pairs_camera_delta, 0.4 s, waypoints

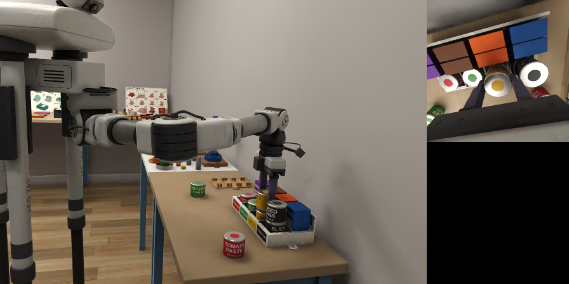R 156 155 1037, -7 98 20, 27 21 -94, 53. Base. Camera 452, 6 -98 -20

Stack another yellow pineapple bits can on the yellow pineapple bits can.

position x=+1 y=+9 z=+2 rotation rx=+0.0 ry=+0.0 rz=-0.1 grip=-3 | base forward=+0 left=+0 turn_left=+0.0
